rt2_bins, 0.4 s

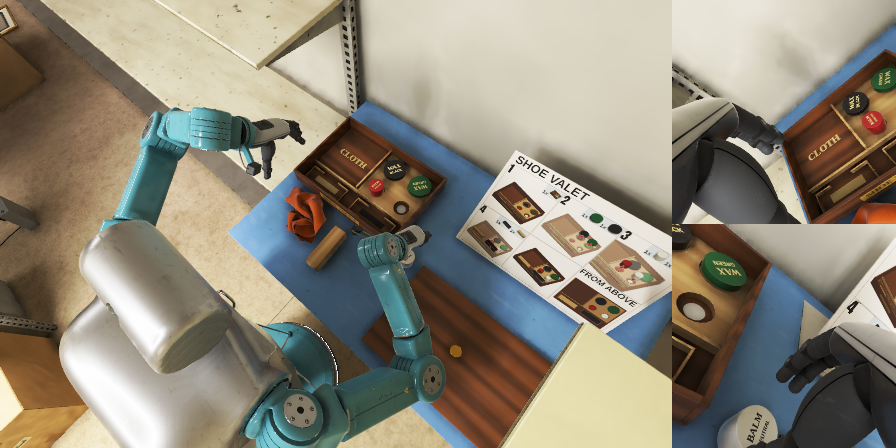R 559 -183 83, 1 0 -100, 95 -31 1, 62, tips 15 8 124, 21 85 125, 4 85 125. L 499 132 326, 0 0 -100, -100 0 0, 96, tips 15 12 123, 21 -106 124, 4 -106 125. Base. Camera 249 -313 987, 26 33 -91, 61 -78 -11

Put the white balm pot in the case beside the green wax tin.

0 125 125 126 127 128 125 91 128 128 128 128 128 128 128 128 128 128 128 128 128 128 128 0 128 128 128 128 128 128 128 128 128 128 128 128
